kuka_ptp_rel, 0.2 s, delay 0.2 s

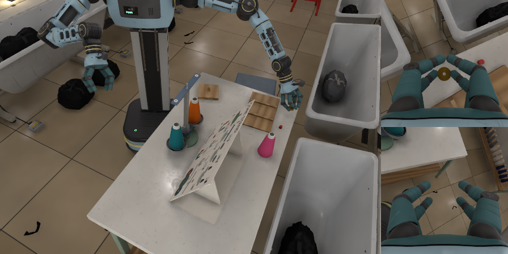R joints 49 38 -50 119 37 -85 100, 543 -107 251, 63 17 -76, 63 -69 36, 50, tips 18 -33 131, 19 33 131, -19 33 131, -19 -33 131. L joints 69 83 -115 54 117 -13 93, 412 769 66, 49 40 -77, 63 -78 0, 1, tips 19 11 128, 19 -6 126, -19 -20 131, -19 20 131. Torso joints 676. Base. Camera 1357 250 942, -67 1 -74, -2 100 3

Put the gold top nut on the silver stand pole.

R: GRIP(50.0)
L: PTP_REL {A1 5.12, A2 0.96, A3 3.68, A4 2.86, A5 -6.77, A6 -8.05, A7 0.49}
L: GRIP(0.2)
